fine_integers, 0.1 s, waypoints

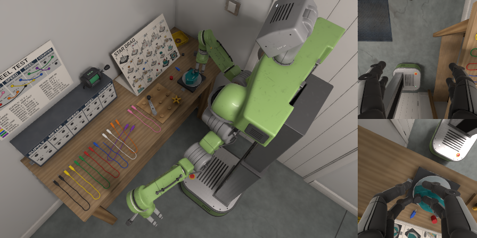R 448 -266 82, 0 0 -100, -43 90 0, 21, tips 18 -20 146, 18 17 146, -18 18 147, -18 -18 146. L 150 567 152, 1 -1 -100, 100 0 1, 126, tips 18 74 147, 18 -74 147, -18 -74 147, -18 74 147. Base. Camera -26 639 1309, 26 -39 -88, -79 -62 4
44837,-26624,8242,-6928,30634,6,2103,1844,-1971,14640,1842,1732,14590,-1842,1765,14650,-1842,-1802,14627,15050,56669,15190,22127,22165,22,12610,1842,7401,14657,1842,-7408,14653,-1842,-7408,14653,-1842,7408,14653,0,0,0

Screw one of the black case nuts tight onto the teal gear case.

44773,-26621,8183,-7096,30602,20,2798,1844,-2241,14701,1842,2200,14675,-1842,2165,14650,-1842,-2158,14656,15070,56681,15189,22305,22119,-36,12610,1842,7401,14657,1842,-7408,14653,-1842,-7408,14653,-1842,7409,14653,53,-31,2
